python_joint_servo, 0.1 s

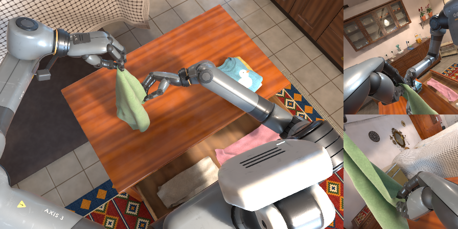R joints 5 29 -19 113 84 -49 25, 498 -12 962, -28 91 -31, 95 30 0, 0, tips 17 46 120, 25 58 124, 6 55 122, -13 55 121. L joints 112 59 -121 83 8 74 85, 517 39 1186, -28 -31 -91, 20 91 -37, 0, tips 15 -48 120, 24 -54 124, 6 -57 125, -13 -50 121. Torso joints 694. Base. Camera 110 117 1834, 31 -18 -93, -53 -85 -1
right.servo_j([0.091, 0.498, -0.335, 1.976, 1.462, -0.859, 0.445])
right.gripper.move(0.000)
right.move_thumb(0.017, 0.046, 0.120)
right.move_index(0.025, 0.058, 0.124)
right.move_middle(0.006, 0.055, 0.122)
right.move_ring(-0.013, 0.055, 0.121)
left.servo_j([1.947, 1.029, -2.119, 1.446, 0.131, 1.284, 1.488])
left.gripper.move(0.000)
left.move_thumb(0.015, -0.048, 0.120)
left.move_index(0.024, -0.054, 0.124)
left.move_middle(0.006, -0.057, 0.125)
left.move_ring(-0.013, -0.050, 0.121)
torso.move(0.694)
base.move(0.000, 0.000, 0.000)

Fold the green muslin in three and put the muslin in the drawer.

right.move_thumb(0.021, 0.066, 0.109)
right.move_index(0.024, 0.041, 0.117)
right.move_middle(0.006, 0.049, 0.120)
right.move_ring(-0.013, 0.054, 0.121)
left.move_thumb(0.021, -0.070, 0.108)
left.move_index(0.022, -0.037, 0.116)
left.move_middle(0.006, -0.047, 0.120)
